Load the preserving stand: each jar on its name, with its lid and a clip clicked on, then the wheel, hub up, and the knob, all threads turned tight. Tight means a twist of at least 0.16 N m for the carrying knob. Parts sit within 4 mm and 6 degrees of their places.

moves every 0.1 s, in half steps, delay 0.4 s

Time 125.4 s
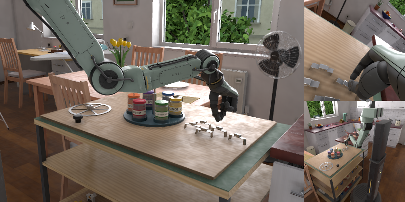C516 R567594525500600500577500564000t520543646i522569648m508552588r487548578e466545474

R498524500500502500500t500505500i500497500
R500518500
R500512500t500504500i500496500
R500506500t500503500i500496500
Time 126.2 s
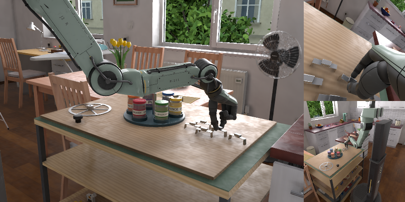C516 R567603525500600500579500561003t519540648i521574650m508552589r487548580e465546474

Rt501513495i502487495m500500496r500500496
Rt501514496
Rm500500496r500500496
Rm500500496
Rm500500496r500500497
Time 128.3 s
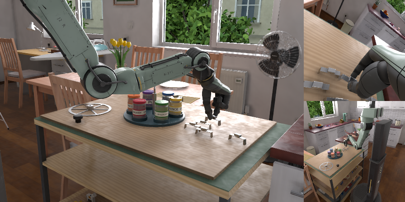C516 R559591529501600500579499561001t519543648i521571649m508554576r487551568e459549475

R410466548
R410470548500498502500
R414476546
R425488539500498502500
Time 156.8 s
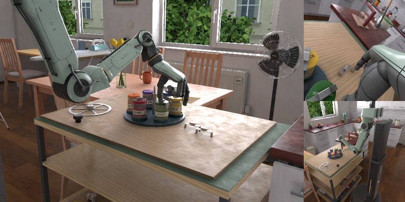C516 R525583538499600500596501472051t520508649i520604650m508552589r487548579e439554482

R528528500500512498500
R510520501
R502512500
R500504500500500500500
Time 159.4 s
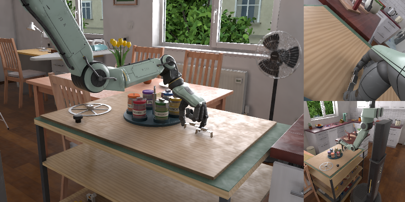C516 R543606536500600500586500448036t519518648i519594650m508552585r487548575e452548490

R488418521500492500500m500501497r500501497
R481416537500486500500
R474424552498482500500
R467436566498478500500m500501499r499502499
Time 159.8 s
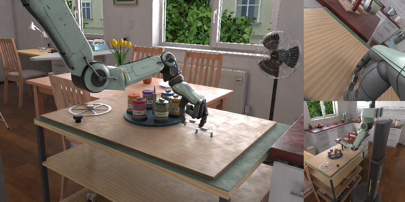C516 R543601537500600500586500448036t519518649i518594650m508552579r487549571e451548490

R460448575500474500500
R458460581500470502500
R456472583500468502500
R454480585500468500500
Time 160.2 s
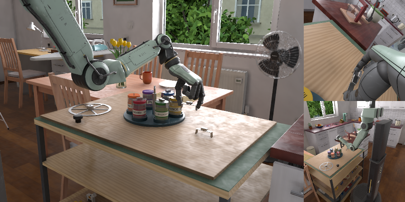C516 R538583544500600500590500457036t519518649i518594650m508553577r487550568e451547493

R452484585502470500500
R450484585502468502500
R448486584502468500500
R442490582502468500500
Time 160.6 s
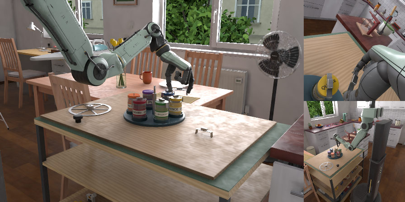C516 R529574562500600499598500478037t519518649i518594650m508554576r486552568e449544500

R438496576500468500500
R435502568500470500500
R432510557502472502500
R441522540502478502500
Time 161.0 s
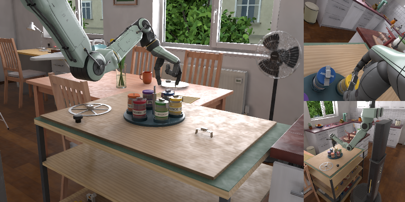C516 R518571581500600500600500503037t519518649i518594650m508554576r486552568e446542506

R456530523502486500500
R475530512502492500500
R490524503
hold
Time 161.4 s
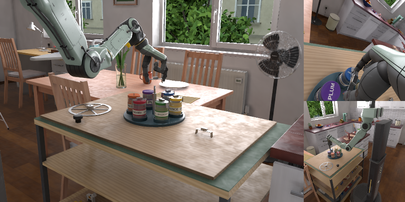C516 R503571596500600499597500526037t519518649i518594650m508554576r486552568e441541511

R500504500
hold
hold
R500506498500498500500
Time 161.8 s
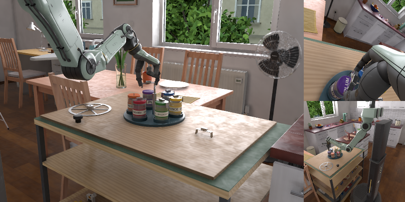C516 R497577600500600500594500533037t519518649i518594650m508554576r486552568e438543509

R500516498
R500524498
R500526500
R500526500
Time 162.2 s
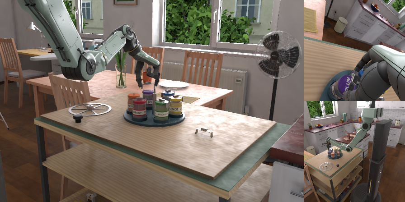C516 R497578600500600500594500533037t519518649i518594650m508554576r486552568e438543509

R500526500
R500528498
R500530498
R498534498
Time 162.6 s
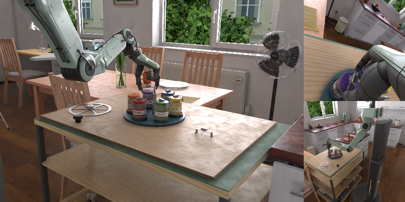C516 R497582600500600500594500534037t519518649i518594650m508554576r486552568e437544508

R500538498
hold
R500534498
R500520498
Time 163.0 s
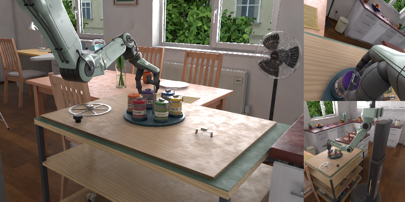C516 R497586600501600501594499534037t519518649i518594650m508554576r486552568e437544507

R500504498
R500494498
R500486498
R498484498
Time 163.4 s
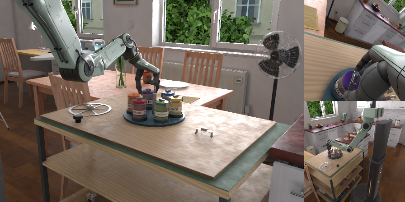C516 R497586600501600501594499534037t519518648i518594650m508554576r486552568e437544507

hold
hold
hold
R502502500
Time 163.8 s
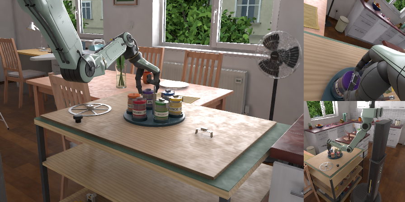C516 R497586600500600500594500534037t519518648i518594650m508554576r486552568e437544507

R500506500t503530494i505470494
R500506498t501510499i502490499
R500504500t500499500i500501500
R500502500
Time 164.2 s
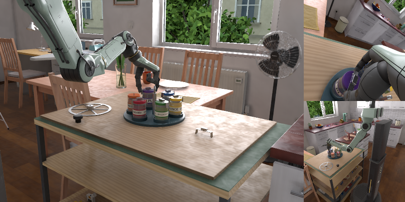C516 R497584600500600500594500534037t519518648i518594650m508554576r486552568e437544507

R500502500i499501500
Rt500500499
Rt500498500i500502500
Rt500493500i500506500m500499504r500498503
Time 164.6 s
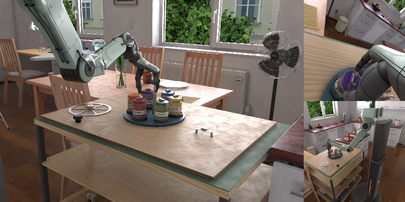C516 R497586600500600500594500534039t519517649i519595650m508554576r486552568e437544507

Rt500491500i501511500m500499507r501497507
Rt500494500i501507500m500500507r501497508
R500498500t501498500i501502500m500500507r501498508
R500482496500502500500m500500506
R503460488500504500500i500498500m500499506r500500503
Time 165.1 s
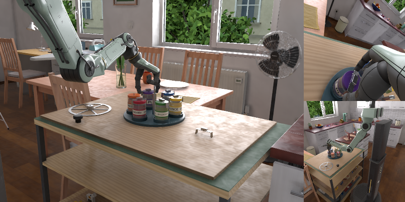C516 R497586600500600500594500534046t519512648i518600650m508553578r486551569e437544507

R515446463500510500500
R527444436500518500500r500500501
R538458417500526502500
R545476407498528502500
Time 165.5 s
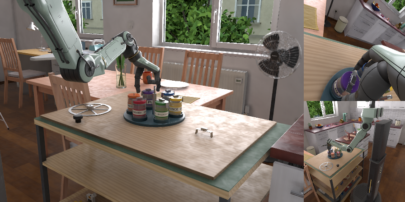C516 R497583599500600500595500533052t520508648i519605650m508553587r487548578e437544507

R549494401498530500500
R553502404498530500500
R557508406498530500500
R559508408498532500500
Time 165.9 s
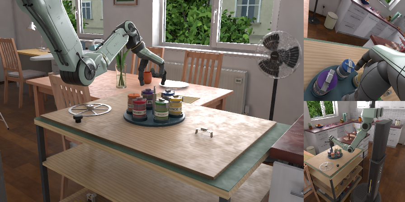C516 R503573584500600501598500518051t520508648i519604650m508552589r487548579e438546503

R561510408498532500500
R564510412498530500500
R568510413498530500500
R570512417498530498500
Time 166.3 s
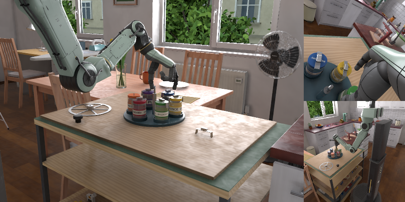C516 R515574563500600501600500495051t520508648i519604650m508552589r487548579e441549495

R572516421498530498500
R572522423498530500500
R571534429498528500500
R567544439500524498500
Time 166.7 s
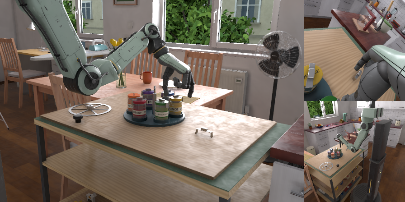C516 R530576543499600501596501472051t520508648i519604650m508552589r487548579e445550489

R549554455500518498500
R532556472498512498500
R515546489
R504532498
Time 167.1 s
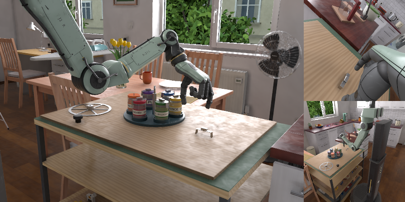C516 R546582527499600500587501452051t520508648i519604650m508552589r487548579e452549487

R498518500
hold
hold
hold
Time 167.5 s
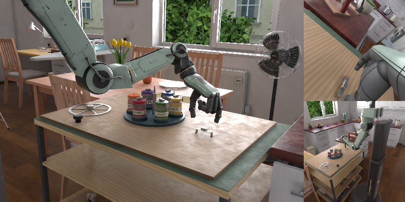C516 R552593522499600500583500445051t520508648i519604650m508552589r487548579e456548485

R502512500
R502524500
R500534500
R500538500t500503500i500498500
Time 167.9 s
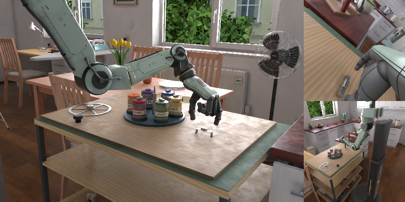C516 R552594521500600500584500445051t520508648i519604650m508552589r487548579e455548485

R500534500t500506500i500495500
R500524500i500495500
R500516500t500506500i500495500
R500508500t500505500i500495500
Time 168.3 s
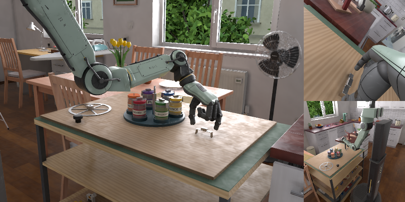C516 R552600521500600499584500445051t520508648i519604650m508552590r487548579e455548485

R500504498t500504500i500495500
Rt500504500i500495500
Rt500513499i501488499m500500498r500500499
Rt501527496i503474496m500499496r500500497
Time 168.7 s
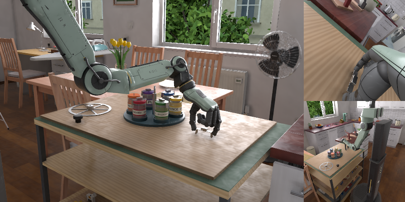C516 R552605522500600500584500445041t520514648i519598650m508552589r487548579e455548484

Rt503539491i505463491r500500496
Rm500500496
Rt503540490i505462490m500500496r500500497
Rm500500496r500500497
R500498500m500500496r500500497
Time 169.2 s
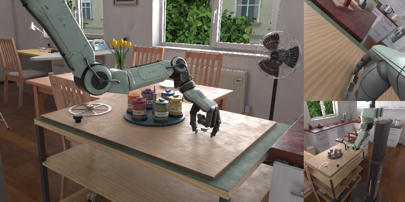C516 R552605521500600500584500445037t520517648i519595650m508552588r487548578e455548484

R498482502i506461490m500500496r500500497
R494460506500498500500m500500496r500501497
R483436515500492500500
R472422524500486500500m500501498r500501497
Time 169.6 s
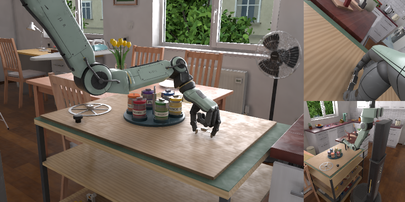C516 R552605521500600500584500445035t520518649i518594650m508552583r487548574e455548484

R457424537500482500500
R444432548500476502500
R436444556500472502500m500501499r499502499
R430456559500470502500
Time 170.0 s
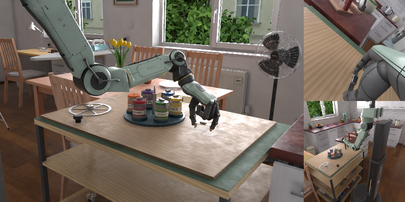C516 R551597523500600500585500447036t519518649i518594650m508552578r487549570e453549484

R425466563500468502500
R425470565500466500500
R423474565500466502500
R423476565500466502500
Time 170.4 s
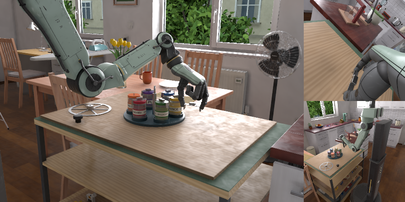C516 R539582533501600500593500463036t519518649i518594650m508553577r487550568e448551485

R425476565500466502500
R423476565502466502500
R423478565502466502500
R423480565500466502500
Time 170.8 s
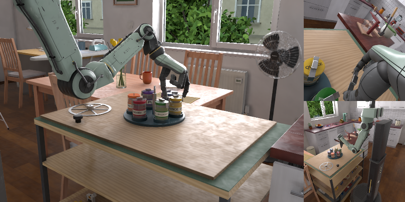C516 R522575547501600500599499487036t519518649i518594650m508554576r486551568e441553486

R423482567500466502500
R425490567502466500500
R427504565502468500500
R432518557500470502500
